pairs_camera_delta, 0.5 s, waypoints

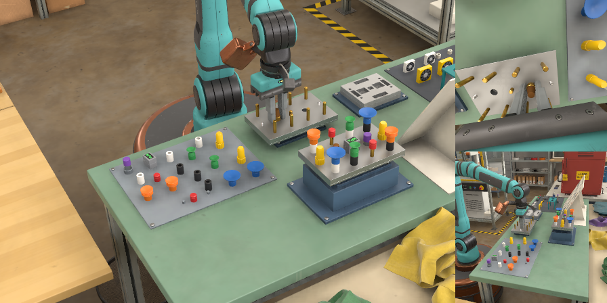R 116 -86 1798, 6 80 60, -86 34 -38, 18. Camera 1068, -6 -80 -60

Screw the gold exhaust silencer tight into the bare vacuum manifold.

position x=+0 y=-1 z=+0 rotation rx=+0.1 ry=+0.9 rz=+0.7 grip=+15
